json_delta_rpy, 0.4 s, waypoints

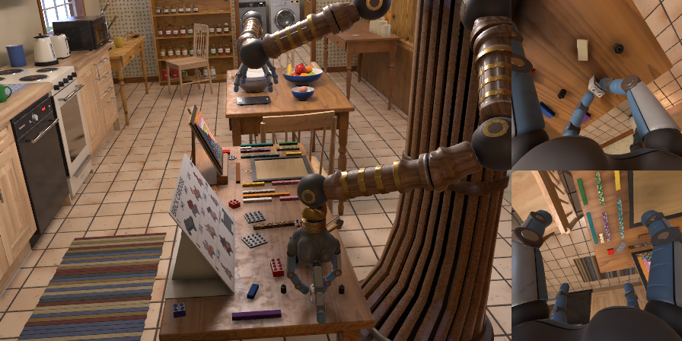R 259 -852 1074, 0 0 -100, 98 18 0, 195, tips 0 -110 179, 109 0 179, 0 109 179, -109 0 179. L 607 271 802, 0 0 -100, -92 39 0, 23, tips 0 21 179, 146 0 158, 0 -21 179, -146 0 158. Base. Camera 1150 1199 1598, -36 -85 -39, -91 41 -4

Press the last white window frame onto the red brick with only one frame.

{"right": {"position": {"x": 0.6, "y": -0.2, "z": -0.2}, "rotation": {"roll": 0.1, "pitch": 0.2, "yaw": 0.8}, "thumb": {"thumb_x": 0.0, "thumb_y": 0.1, "thumb_z": 0.0}, "index": {"index_x": -0.1, "index_y": 0.0, "index_z": 0.0}, "middle": {"middle_x": 0.0, "middle_y": -0.1, "middle_z": 0.0}, "ring": {"ring_x": 0.1, "ring_y": 0.0, "ring_z": 0.0}}, "left": {"position": {"x": 0.1, "y": 0.0, "z": 0.1}, "rotation": {"roll": -0.2, "pitch": -0.4, "yaw": 0.3}, "grip": 0.00, "thumb": {"thumb_x": 0.0, "thumb_y": -9.0, "thumb_z": -0.4}, "index": {"index_x": 0.0, "index_y": 0.0, "index_z": 0.1}, "middle": {"middle_x": 0.0, "middle_y": 9.5, "middle_z": -0.4}, "ring": {"ring_x": -0.1, "ring_y": 0.0, "ring_z": -0.1}}, "base": {"forward": 0.4, "left": 0.5, "turn_left": 0.0}}
